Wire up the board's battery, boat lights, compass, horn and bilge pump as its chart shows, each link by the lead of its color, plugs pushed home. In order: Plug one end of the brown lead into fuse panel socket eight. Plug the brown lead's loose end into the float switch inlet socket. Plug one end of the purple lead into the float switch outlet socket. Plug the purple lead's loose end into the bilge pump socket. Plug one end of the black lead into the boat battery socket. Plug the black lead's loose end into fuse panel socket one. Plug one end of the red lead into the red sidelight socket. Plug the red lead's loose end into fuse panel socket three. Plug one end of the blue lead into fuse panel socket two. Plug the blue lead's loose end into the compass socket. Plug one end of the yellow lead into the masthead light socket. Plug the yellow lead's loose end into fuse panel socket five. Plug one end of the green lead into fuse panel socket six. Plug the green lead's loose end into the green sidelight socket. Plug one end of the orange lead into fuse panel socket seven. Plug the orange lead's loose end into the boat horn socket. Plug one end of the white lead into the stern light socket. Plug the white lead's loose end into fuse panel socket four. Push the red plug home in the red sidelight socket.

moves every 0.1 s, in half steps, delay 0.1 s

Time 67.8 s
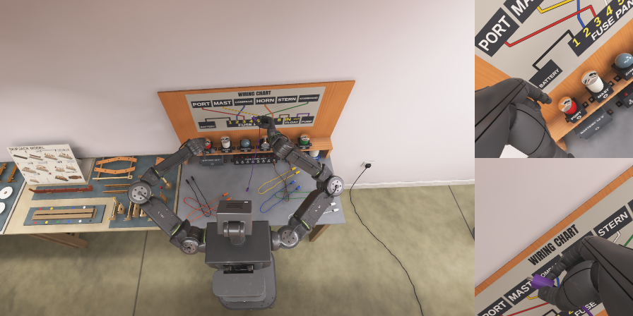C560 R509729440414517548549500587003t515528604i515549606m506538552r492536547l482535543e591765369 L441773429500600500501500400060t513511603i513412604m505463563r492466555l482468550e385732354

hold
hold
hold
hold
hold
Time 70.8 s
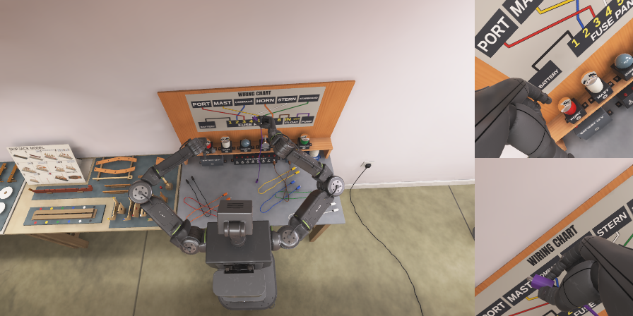C560 R510729440414517548549500587003t515528604i515549606m506538552r492536547l482535543e591765369 L442773429500600500501500400060t513511603i513412604m505463563r492466555l482468550e385732354

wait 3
R481498482500496497500
R463498466497490493500
R446498452497486490500
R439496447495484489500
R439498447495484489500
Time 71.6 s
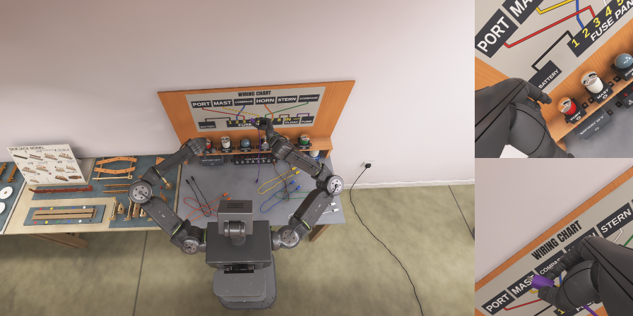C560 R505729437413520545545500589003t515528604i515549606m506538552r492536547l482535543e589764370 L442773429500600500501500400060t513511603i513412604m505463563r492466555l482468550e385732354

R438498446495482489500
R433502443496480488500
R430510436494476484500e474476513
R451544441493472478500e496496502
R482580453492470473500e520520489
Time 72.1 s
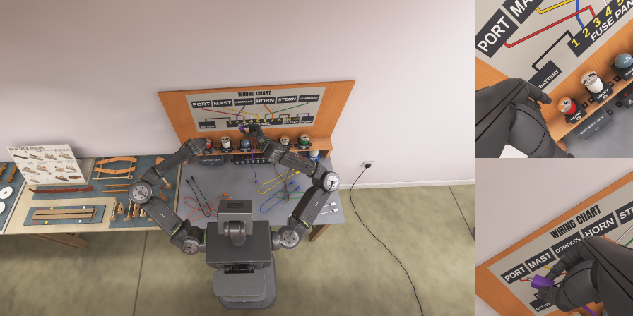C560 R492730426410528533534499594003t515528604i515549606m506538552r492536547l482535543e585760373 L442773429500600500501500400060t513511603i513412604m505463563r492466555l482468550e385732354

R527606480495472472500e550548471
R562620502496476475500e562562458
R582626519496480478500e571568445
R590628525496482478500e568564438
R590628525496482478500
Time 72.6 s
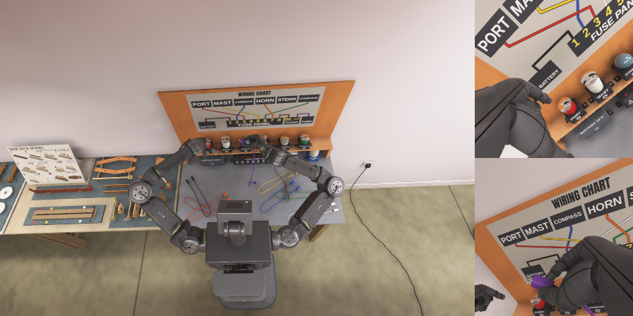C560 R496749422412544516517499599003t515528604i515549606m506538552r492536547l482535543e593767368 L442773429500600500501500400060t513511603i513412604m505463563r492466555l482468550e385732354

R590626525497482476500
R590626525497484476500
R592626526497488476500
R591626523496496478500
R591626520495508477500
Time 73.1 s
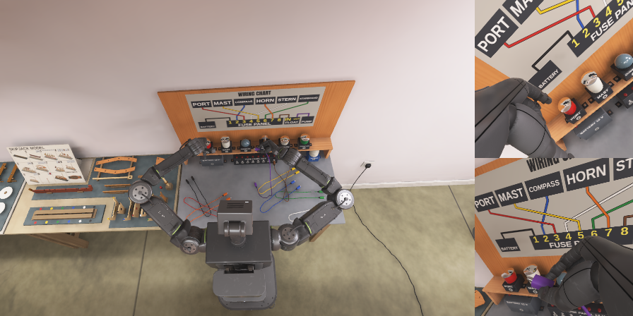C560 R514775427418557505506499600003t515528604i515549606m506538552r492536547l482535543e603778356 L442773429500600500501500400060t513511603i513412604m505463563r492466555l482468550e385732354

R590628515492528477500
R591628510490544476500
R590626505490560473500
R589626502490572473500
R588626503490578476500
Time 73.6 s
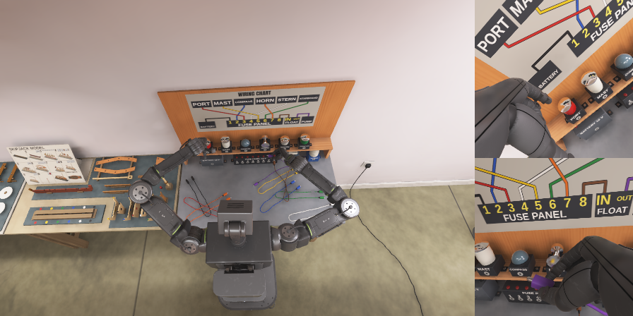C560 R533801431430570515524503597003t514528604i515549606m506538552r492536547l482535543e608782345 L442773429500600500501500400060t513511603i513412604m505463563r492466555l482468550e385732354

R589624506489582480500e495528504
R590624512485582490500e490530515
R590624515484582498500e485534521
R591626520481580513500e485536521
R590626522479580522500e484536523
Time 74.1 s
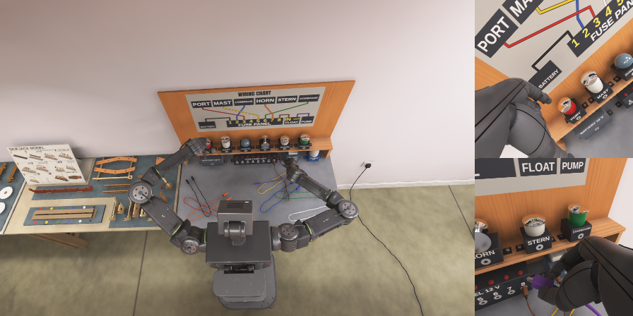C560 R552826433453579538570507571003t514528604i515549605m506538552r492536547l482535543e608787344 L442773429500600500501500400060t513511603i513412604m505463563r492466555l482468550e385732354

R590626525478580531500
R589626526480580535500
R587628532480578535500
R577628540481570533500
R556616552487554525500
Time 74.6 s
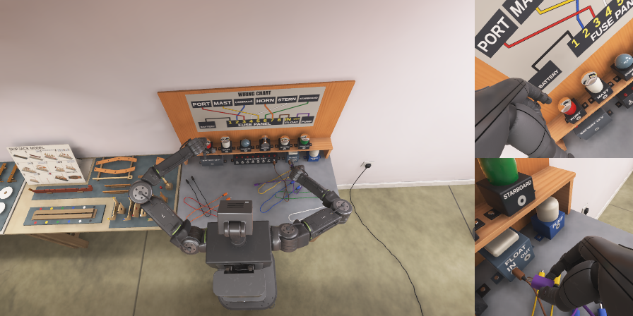C560 R570852439461577550592531525003t514528604i515549605m506538552r492536547l482535543e605795349 L442773429500600500501500400060t513511603i513412604m505463563r492466555l482468550e385732354

R534598563491534516500
R514568564
R504544557
R500520539
R497506522
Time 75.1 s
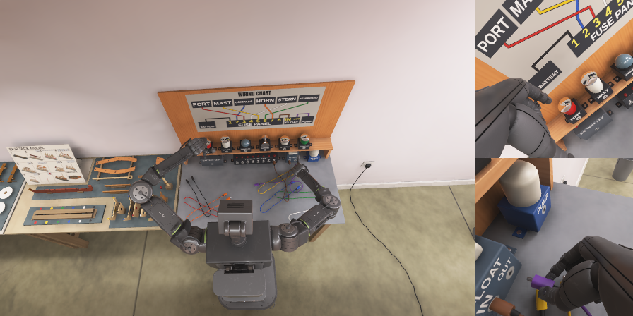C560 R578870450464576553591542501003t514528604i515549605m506538552r492536547l482535543e596804358 L442773429500600500501500400060t513511603i513412604m505463563r492466555l482468550e385732354

hold
hold
hold
R498498499500502500500
hold
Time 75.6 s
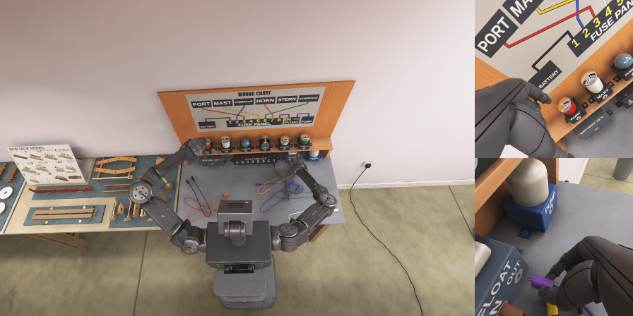C560 R577871453464576554591542500003t514528604i515549605m506538552r492536547l482535543e593805360 L442773429500600500501500400060t513511603i513412604m505463563r492466555l482468550e385732354

hold
hold
R498498506t503520492i502481491
R496500512t503517493i502483492
R497500515t502516494i501485493
R498498513t501514495i499485494
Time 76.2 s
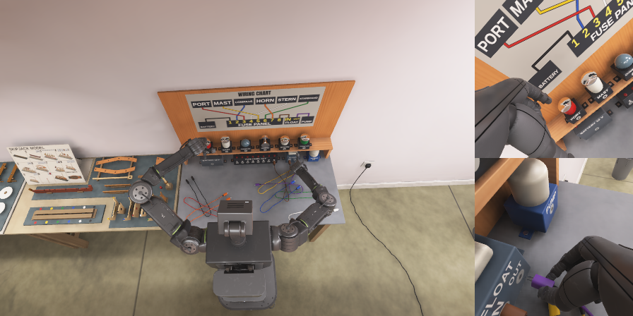C560 R577872454465576554591542500003t515528604i516549605m506538552r492536547l482535543e593806361 L442773429500600500501500400060t513511603i513412604m505463563r492466555l482468550e385732354

R498498513t503513496i497485494
R499496512i503488496
R499498509t501512496i502488496
hold
hold
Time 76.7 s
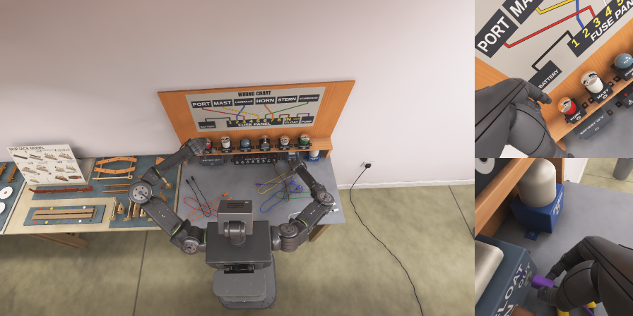C560 R577872456465576554591542499003t515528605i514549605m506538552r492536547l482535543e591806363 L442773429500600500501500400060t513511603i513412604m505463563r492466555l482468550e385732354

hold
hold
R496496502t503519493i503481492m500500501e495494507
R494494505t505528486i506473485
R489492509t505529486i504471484
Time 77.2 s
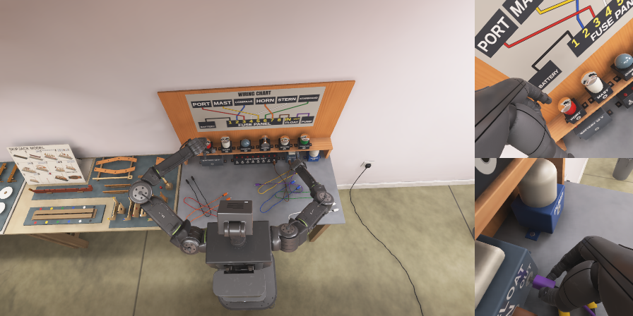C560 R577872457465576554591542499003t514528604i516550606m506538553r492536547l482535543e590806363 L442773429500600500501500400060t513511603i513412604m505463563r492466555l482468550e385732354

R484492513t504527486i500470482
R486494512i505471483
R494496513i506472484m500500499
R498500513
R502502514
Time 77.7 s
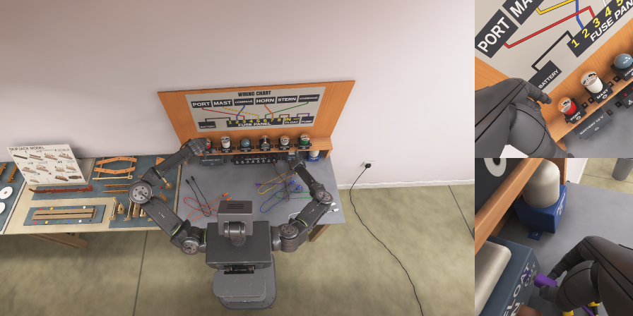C560 R576871458465577554591542499002t514530604i513550605m506538553r492536547l482535543e589806365 L442772429500600500501500400060t513511603i513412604m505463563r492466555l482468550e385732354

R501502516
hold
R494498513
hold
R491496509
